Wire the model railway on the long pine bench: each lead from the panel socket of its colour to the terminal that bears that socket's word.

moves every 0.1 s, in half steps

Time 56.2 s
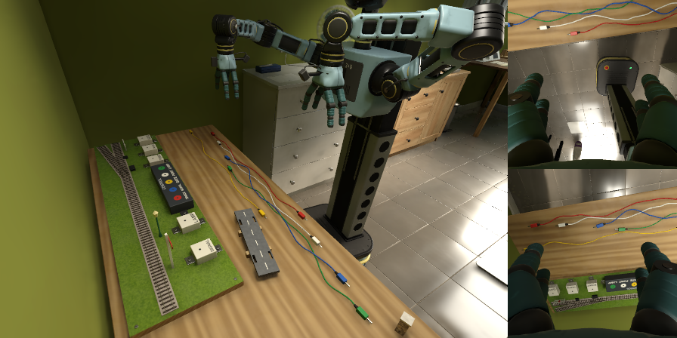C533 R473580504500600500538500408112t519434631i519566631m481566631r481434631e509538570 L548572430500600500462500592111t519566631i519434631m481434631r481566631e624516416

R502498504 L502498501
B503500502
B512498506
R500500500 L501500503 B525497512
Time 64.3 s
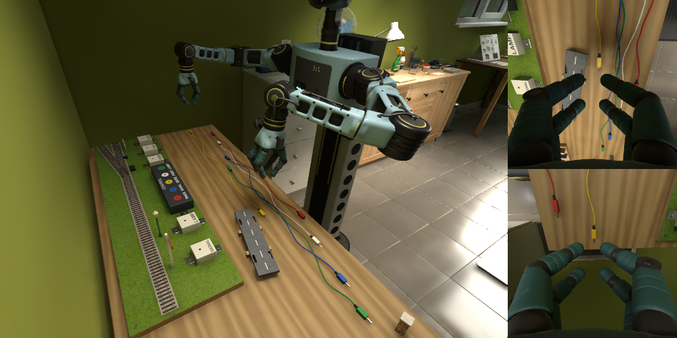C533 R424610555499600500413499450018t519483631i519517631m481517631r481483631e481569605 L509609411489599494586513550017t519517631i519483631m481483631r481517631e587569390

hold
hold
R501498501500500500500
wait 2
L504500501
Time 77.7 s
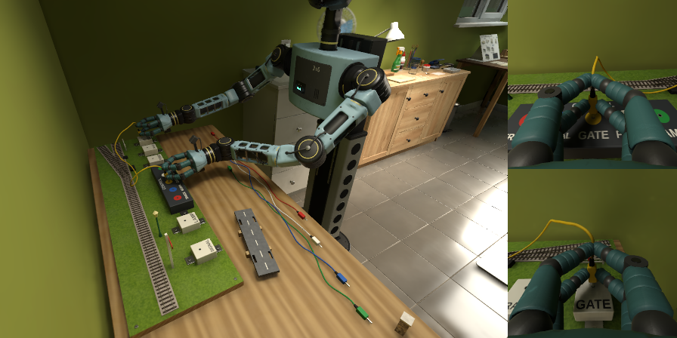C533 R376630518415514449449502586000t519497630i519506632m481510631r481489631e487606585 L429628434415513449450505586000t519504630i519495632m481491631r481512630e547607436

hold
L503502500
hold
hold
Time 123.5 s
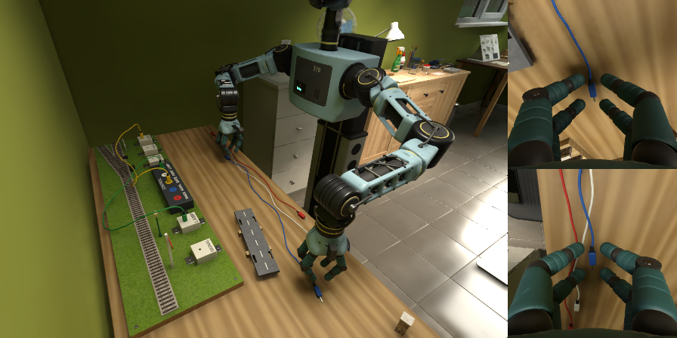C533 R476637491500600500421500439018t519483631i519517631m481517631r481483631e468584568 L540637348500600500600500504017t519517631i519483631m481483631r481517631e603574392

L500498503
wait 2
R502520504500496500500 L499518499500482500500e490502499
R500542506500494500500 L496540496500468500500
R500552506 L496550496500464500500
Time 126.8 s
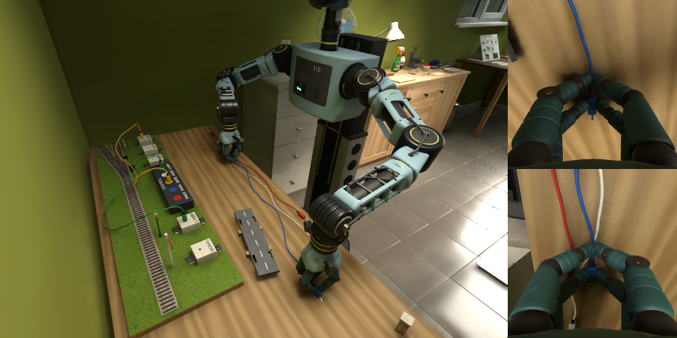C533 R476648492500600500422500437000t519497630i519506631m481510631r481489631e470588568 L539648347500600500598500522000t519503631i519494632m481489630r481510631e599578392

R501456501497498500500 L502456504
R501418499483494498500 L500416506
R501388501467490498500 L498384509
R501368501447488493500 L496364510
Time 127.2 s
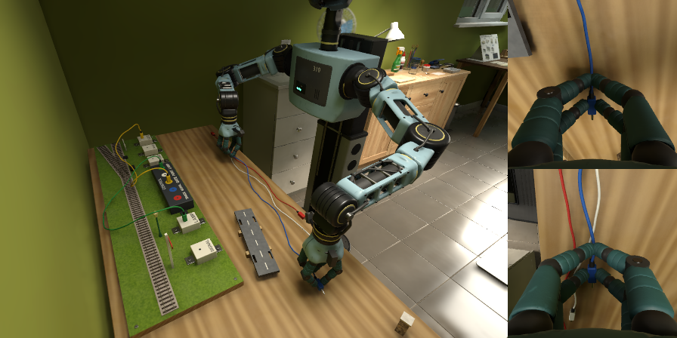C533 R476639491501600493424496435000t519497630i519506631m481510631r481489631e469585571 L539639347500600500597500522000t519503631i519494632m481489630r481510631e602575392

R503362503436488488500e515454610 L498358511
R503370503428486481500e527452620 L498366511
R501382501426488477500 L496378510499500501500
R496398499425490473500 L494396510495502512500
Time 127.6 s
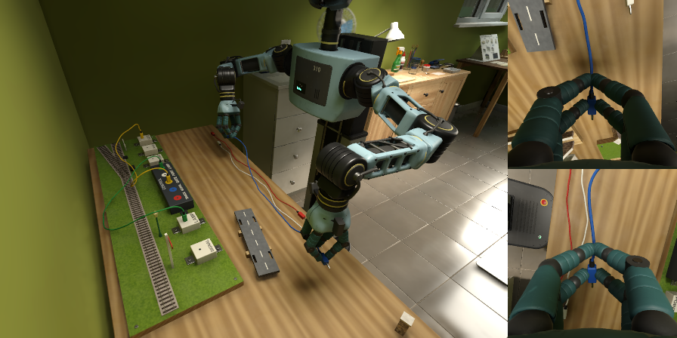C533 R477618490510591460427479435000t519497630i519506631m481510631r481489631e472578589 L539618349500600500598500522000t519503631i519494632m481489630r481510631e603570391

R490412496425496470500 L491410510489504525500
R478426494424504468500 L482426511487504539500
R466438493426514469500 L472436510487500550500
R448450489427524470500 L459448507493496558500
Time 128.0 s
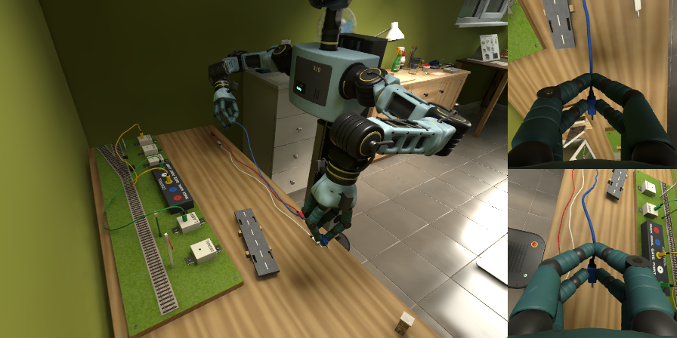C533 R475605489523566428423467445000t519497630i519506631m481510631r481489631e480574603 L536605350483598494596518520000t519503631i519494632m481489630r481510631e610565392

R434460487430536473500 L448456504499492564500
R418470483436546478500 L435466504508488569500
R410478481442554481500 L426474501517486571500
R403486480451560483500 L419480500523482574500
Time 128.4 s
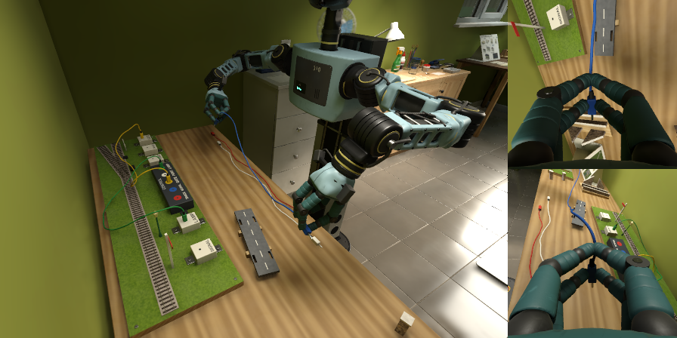C533 R464599485513534407411463474000t519497630i519506631m481510631r481489631e485575608 L526599351451587494583549526000t519503631i519494632m481489630r481510631e617562394

R400492480455564484500 L415486499528478573500
R397496480461564484500 L412492499531474573500
R398498479464564484500 L412494499534470570500
R401500479466564484500 L415498499535466566500
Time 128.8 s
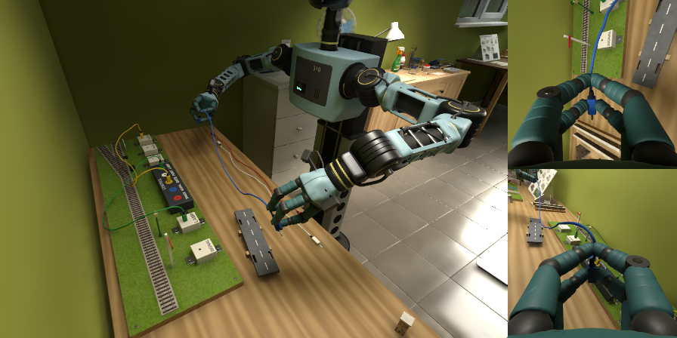C533 R448597481484513402405470512000t519497630i519506631m481510631r481489631e486582606 L511597351422563499556570544000t519503631i519494632m481489630r481510631e617562394

R405500477468562482500 L418500499536460562500
R410500478469560483500e486556447 L419502500539458559500
R412502478474558485500e484556440 L419502500541454556500
R414502479481556486500 L421504502544454553500
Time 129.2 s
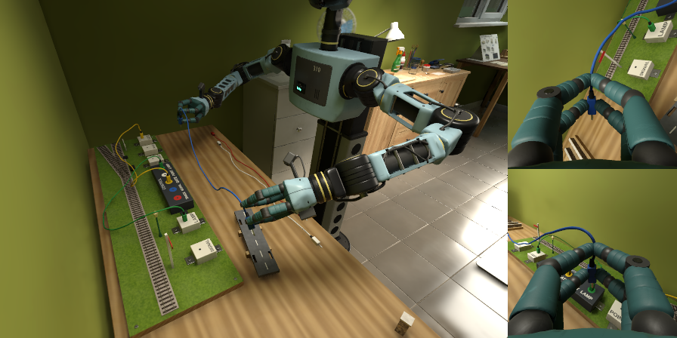C533 R433596478454499411412483545000t519497630i519506631m481510631r481489631e483589599 L498596351407537491522571567000t519503631i519494632m481489630r481510631e615567394

R417504479485552487500 L422504503547452550500
R422504479491548489500 L428506506548454548500
R429504480495544490500 L434504505551456548500
R441504479500540492500 L440506508552460549500
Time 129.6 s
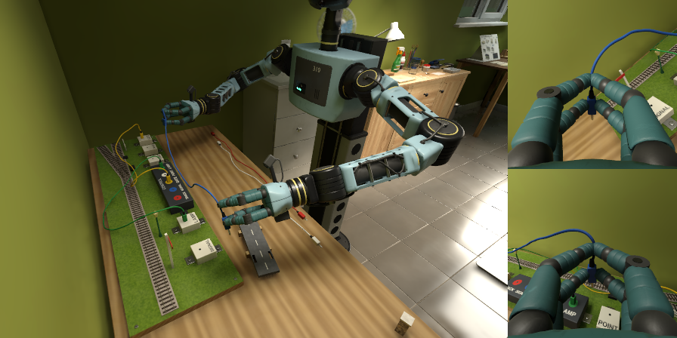C533 R420596475433497426426492567000t519497630i519506631m481510631r481489631e480595589 L486596351405517475487552584000t519503631i519494632m481489630r481510631e609574393

R449504473500536492500 L444508509554462548500
R454508456499538489500 L438512512555462544500e433570510
R464510433499540486500 L430516518552460538500
R490516403499536483500 L431522527543466527500
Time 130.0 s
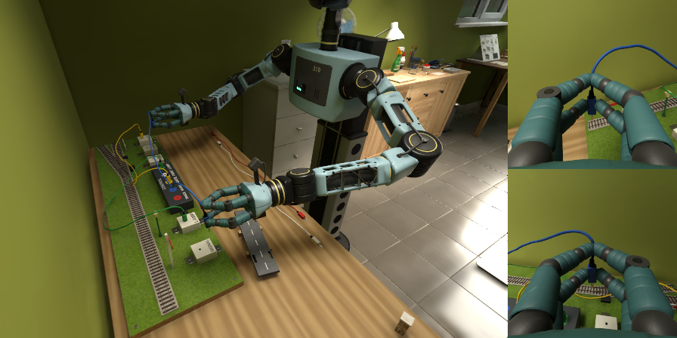C533 R411597469419501441441496581000t519497630i519506631m481510631r481489631e477598575 L476597352409504458460520589000t519503631i519494632m481489630r481510631e599584394

R521522380502526483500 L441528533531474517500
R553524371503516484500 L461532538
R576526370504506487500 L477532541510492501500
R588532375506502487500 L488538540507496495500
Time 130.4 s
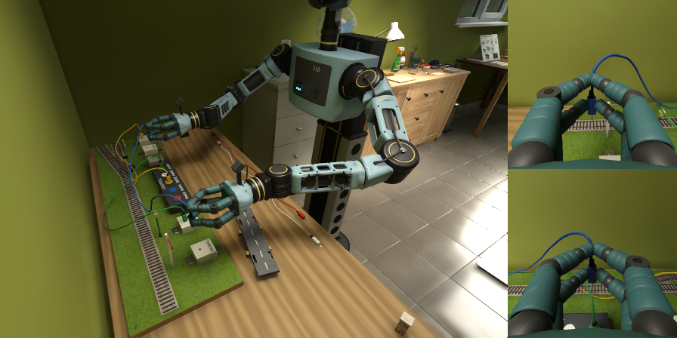C533 R415601450413508451450500587000t519497630i519506631m481510631r481489631e478603553 L468602356414504449449505586000t519503631i519494632m481489630r481510631e591590396

R590540382508498488500e536504385 L491546537508498491500
R584556390508496488500e541500394 L493560534508500488500
R574568402e546500407 L495570530509500487500
R561572423502498494500e545502422 L496574526
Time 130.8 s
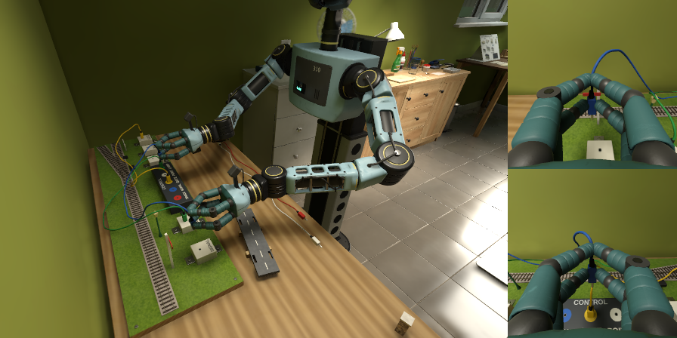C533 R428609432414515450450500586000t519497630i519506631m481510631r481489631e484603536 L467611361415511449449504586000t519503631i519494632m481489630r481510631e589592397

R548568443503498497500 L497568521505500491500
R533556463 L499558516
R521544476501498499500 L499544510
R512528489 L500528508
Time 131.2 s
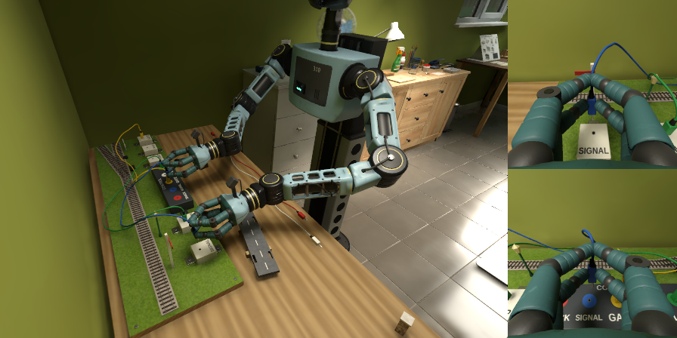C533 R434619424415516450449499586000t519497630i519506631m481510631r481489631e490604528 L467621364415515449449504586000t519503631i519494632m481489630r481510631e588596399

L500514506
hold
hold
hold
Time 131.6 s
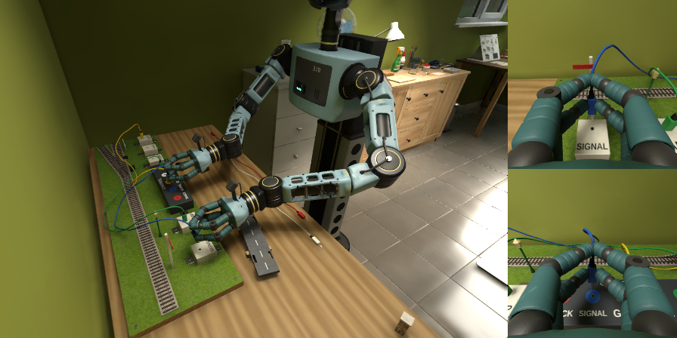C533 R435621423415517450449499586000t519497630i519506631m481510631r481489631e491604527 L466623364415515449449504586000t519503631i519494632m481489630r481510631e587597400

R502512504 L503512503499500504500
R502526504 L504526504498500506500
R502534504 L504534504
R502532504 L503532505
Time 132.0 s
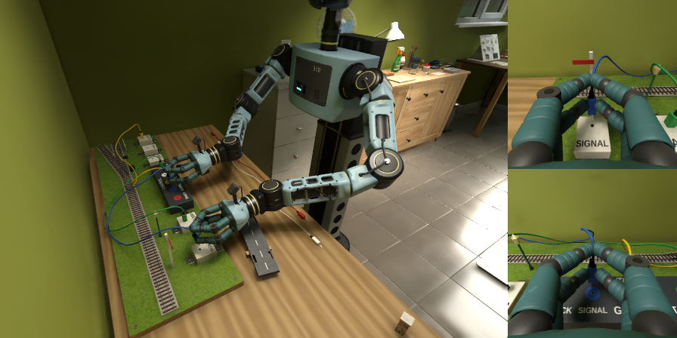C533 R435624423415517450449499586000t519497630i519506631m481510631r481489631e492605527 L467626364415513449449503586000t519503631i519494632m481489630r481510631e587599402

R502526504 L503526503
R502520504 L502520504
R502512504 L502512504
L503506503
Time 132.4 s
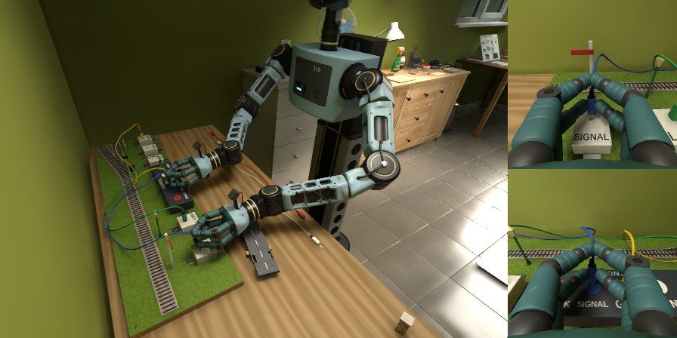C533 R435628423415517450449499586000t519497630i519506631m481510631r481489631e493606526 L467630364415513449449503586000t519503631i519494632m481489630r481510631e587602403

hold
R500504503
hold
hold
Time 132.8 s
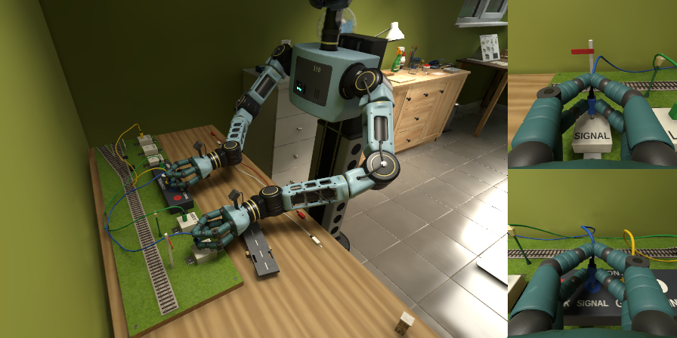C533 R435628423415517450449499586000t519497630i519506631m481510631r481489631e493606526 L467630364415512449449504586000t519503631i519494632m481489630r481510631e587602403

R502508504 L503508505
R504516504 L505514507
R506522505 L507520507
R506526505 L506524505
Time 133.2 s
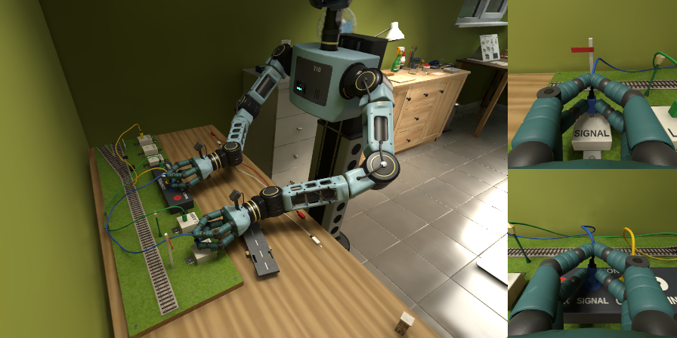C533 R435629424415516450449499586000t519497630i519506631m481510631r481489631e494606526 L468631365415512449449504586000t519503631i519494632m481489630r481510631e587603404

R503528505 L503526503
R500530503 L500530503i500544459
R499528501501500496500 L500528503
Rt500528479
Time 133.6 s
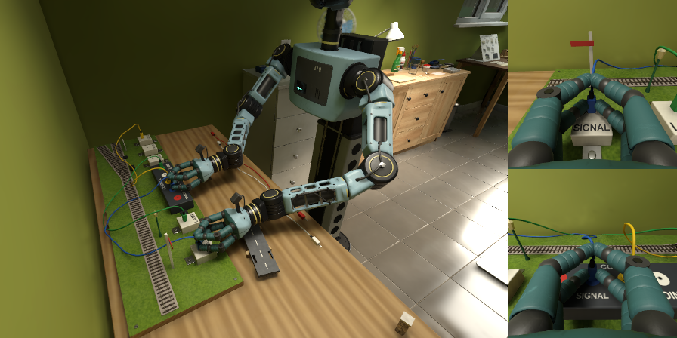C533 R436631424415515450449500586000t518497630i519506631m481510631r481489631e494606525 L468633365415511449449504586000t519503631i519494632m481489630r481510631e586604405

hold
L499518501r500458465
hold
hold
R501506501 L500506503
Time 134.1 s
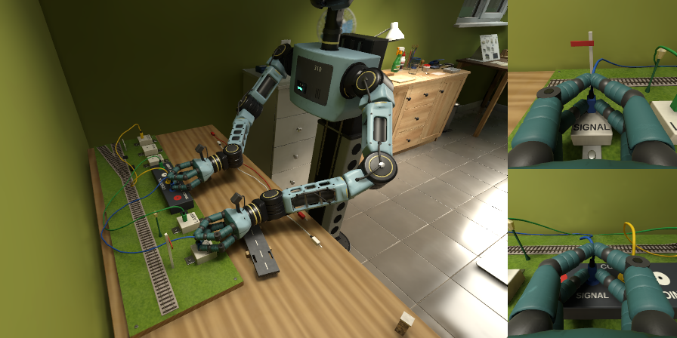C533 R436631424415516449449500586000t519497630i519506631m481510631r481489631e495606525 L468633365415511448449504586000t519503631i519494632m481489630r481510631e586604405

R503494503 L503494503
R503492503e491498510 L503492503
hold
R504496504 L503496505
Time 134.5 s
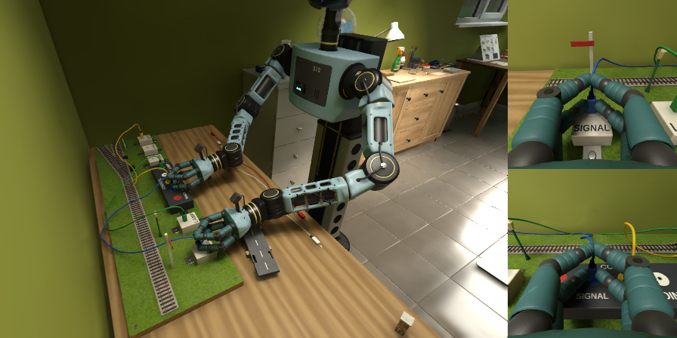C533 R436630424415517450449500586000t519497630i519506631m481510631r481489631e494606526 L468632365415512449449504586000t519503631i519494632m481489630r481510631e587603404

R504498504 L503498505
R504500504
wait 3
Rt500525482i500461467m500461469r500539470 L503500505t500473480i500541464m500539470r500461469
R504502504t500511492i500477484m500476485r500524485 L503502505t500488491i500524483m500524486r500476486
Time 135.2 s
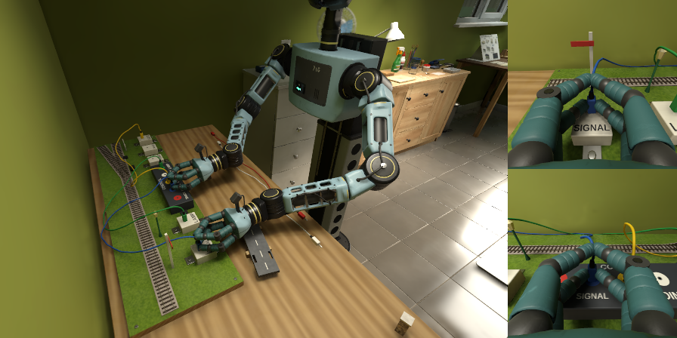C533 R436630424415517450449500586000t519497630i519506631m481510631r481489631e493606527 L468632365415512449449504586000t519503631i519494632m481489630r481510631e588603404

R506502505t500493500i500501497m500498498r500503498 Lt500507499i500499496m500503498r500498498
Rt500486501i500511500m500507500r500494500 L506502505t500513500i500489499m500494500r500507500
R507500507t500486502i500513501m500507500r500494500 L507500507t499514501r500507500
R509498508t500492501i500513501m500506500r500494500 L509498508t500508501m500495500r500507500
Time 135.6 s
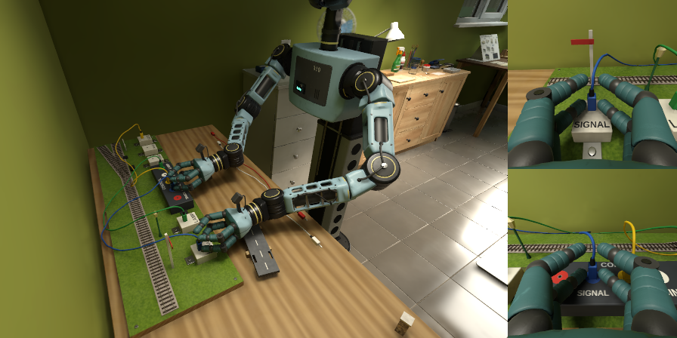C533 R437631424415517450449500586016t519483631i519515631m481516631r481484631e494606527 L469633365415513449449503586014t519516631i519486631m481484630r481516631e588603405

R516492512i500505501m500503501r500497501 L516492512m500498501r500503501
R527486518499498501500i500501500m500500501r500499500 L527486518499502499500
R538472529496488504500i500498500m500499500r500501500 L541474526493510496500r500499500
R546460536491472510500r500501500 L551460530485522490500
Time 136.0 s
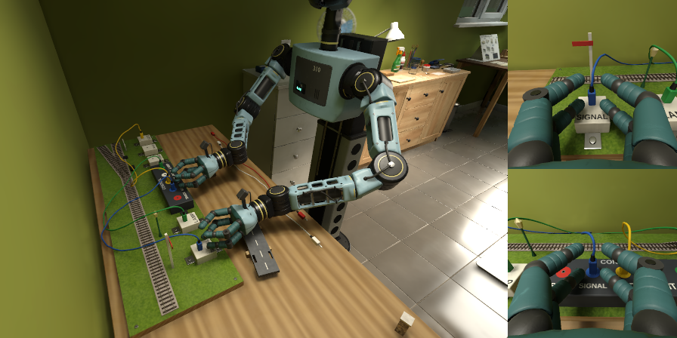C533 R441628427417516447446500584019t519483631i519518631m481518631r481482631e493608531 L473631368414513451451505587017t519517631i519483631m481482631r481518631e592602403

R546452536488454516500 L551452530476534482500
R537450533487440523500e443494612 L544448526472546475500
R530450529490430526500 L535448521467552471500
R523450528494424527500 L529446515464556468500
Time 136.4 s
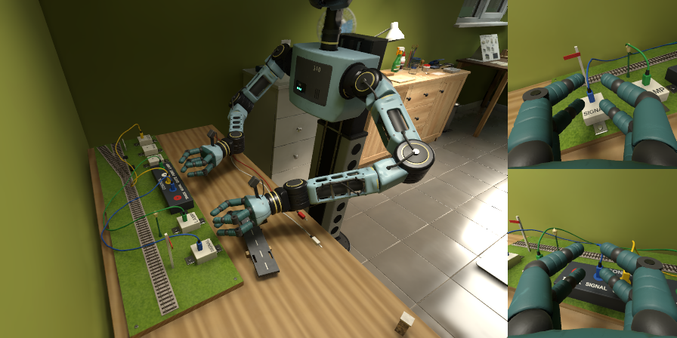C533 R447620431436504424424497564018t519483631i519517631m481517631r481483631e486609547 L480623372407518469474524593017t519517631i519483631m481482631r481517631e602590397

R519452539503422524500 L535448515464558468500
R519454551511422523500 L545450513466558469500
R517460574521424524500 L557454514468558469500
R518464594528426522500 L569460516471558466500
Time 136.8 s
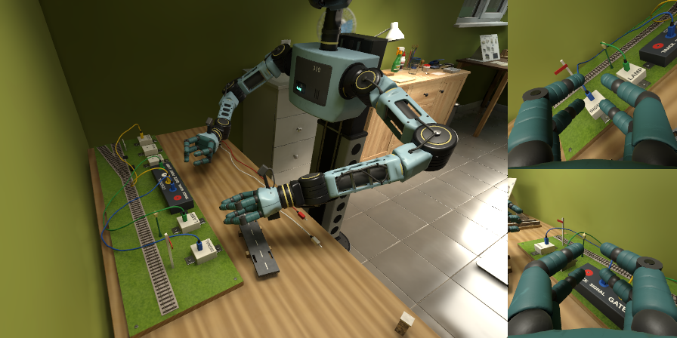C533 R451614438471503404406483528018t519483631i519517631m481517631r481483631e477601564 L486616374405530493507543590017t519517631i519483631m481483631r481517631e609577394

R518472618537430522500 L579468520471556461500
R518478634542434522500 L590474522470554455500
R517484646549440523500 L598480523472548451500
R519488651555446522500 L602486521473540446500
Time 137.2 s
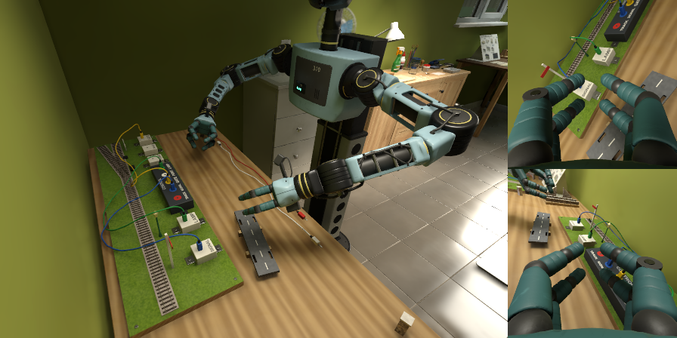C533 R454611458502524403405470490018t519483631i519517631m481517631r481483631e473587582 L500613378415552512542550576017t519517631i519483631m481483631r481517631e616567394

R516494653562456523500 L602492521474532445500
R515498655567464525500 L602496518473526443500
R513504656571476523500 L602500518471522442500
R515508655575486524500 L602504518470518441500
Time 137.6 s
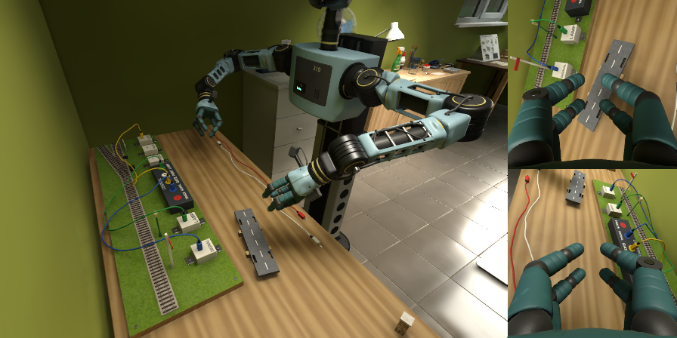C533 R458612481514556418413467462018t519483631i519517631m481517631r481483631e475572596 L516613381436576514566544561017t519517631i519483631m481483631r481517631e622559397

R516516651576496523500 L599510518470514441500
R514522647579502522500 L596518519470512441500
R512530640581508521500 L590528519473510441500
R512540631581512521500 L586538518475508441500
